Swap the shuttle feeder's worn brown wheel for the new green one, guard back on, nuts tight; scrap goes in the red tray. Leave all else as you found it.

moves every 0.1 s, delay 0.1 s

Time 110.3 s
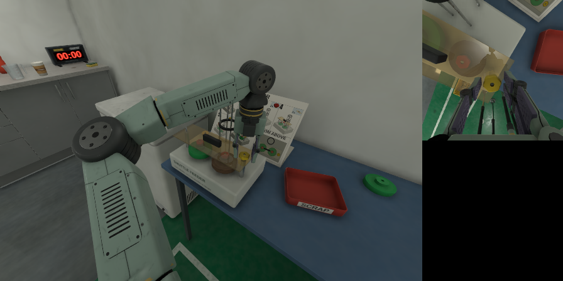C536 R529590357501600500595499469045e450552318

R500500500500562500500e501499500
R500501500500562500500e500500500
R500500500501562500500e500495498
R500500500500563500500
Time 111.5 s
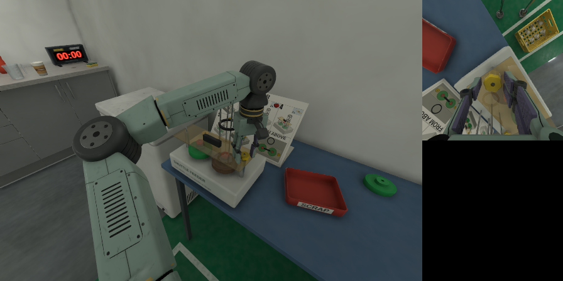C536 R529590357500600500401500485045e450552319

R500500500500539500480
R500500500501503500500
R500500500500467500500
R500500500500445500500e500479491
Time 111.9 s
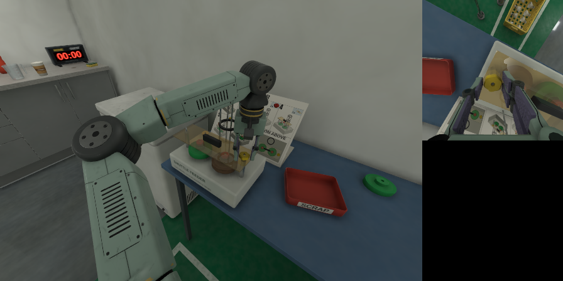C536 R529591357500600500401500516035e450552318

R500500500500439500500
R500500500500438500500e501484493
R500500500499438500500e501493497
R501500500499437500500e501498499
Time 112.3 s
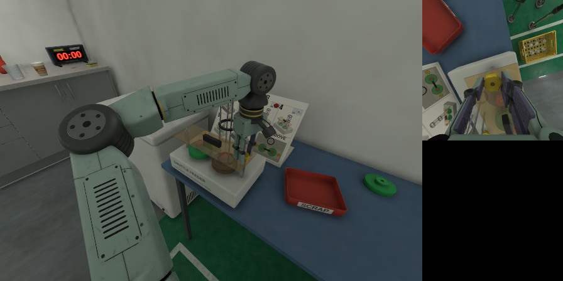C536 R529591357500600500424500435034e450544315

R501500500500438500500e500500500
R501500500500436499500e500504502
R501500500500436499500e500500500
R501500500500436499500e500501500
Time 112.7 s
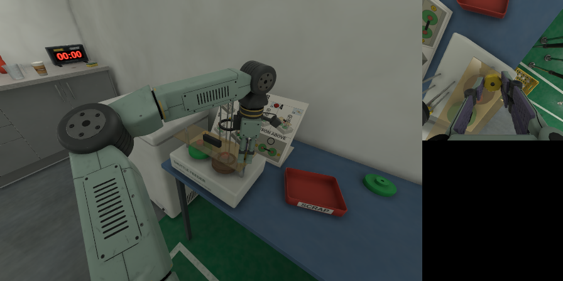C536 R529590357500600500502500400034e450544315

R501500500500436499500e500498499
R501500500500438499500e499504502
R501500501500437499500
R501500501500438499500e499502500
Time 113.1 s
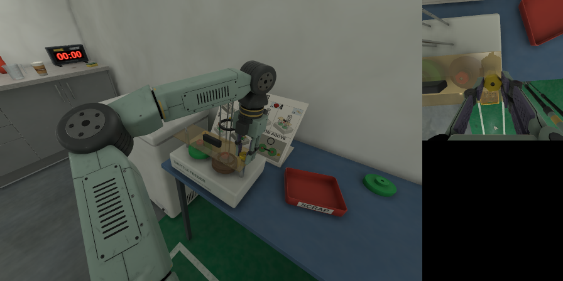C536 R529591357500600500580500440034e450544315

R501500501500438499500e499502500
R501500501500436499500e499505502
R501500501501438499500e499499499
R500500501501437499500e499501500
